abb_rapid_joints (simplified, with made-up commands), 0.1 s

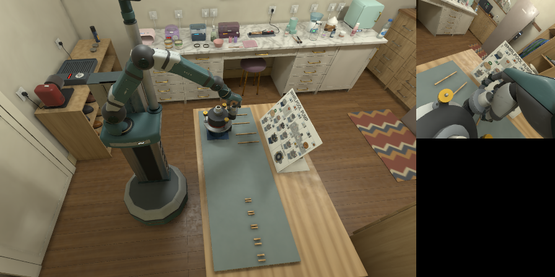R joints -96 32 94 18 0, -16 630 1089, 0 0 -100, -10 99 0, 23, tips -3 21 123, 30 73 125, 6 44 70. Torso joints 720. Base. Camera 852 393 1921, -62 6 -78, 11 99 0
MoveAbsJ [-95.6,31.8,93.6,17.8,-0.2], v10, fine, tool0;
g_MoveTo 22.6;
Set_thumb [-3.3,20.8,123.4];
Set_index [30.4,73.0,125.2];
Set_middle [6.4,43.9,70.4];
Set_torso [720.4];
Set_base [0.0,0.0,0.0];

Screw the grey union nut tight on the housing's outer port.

MoveAbsJ [-95.4,31.9,93.5,17.8,-0.1], v10, fine, tool0;
g_MoveTo 11.6;
Set_thumb [16.7,31.8,122.4];
Set_index [18.3,63.0,123.2];
Set_middle [6.4,43.9,70.5];
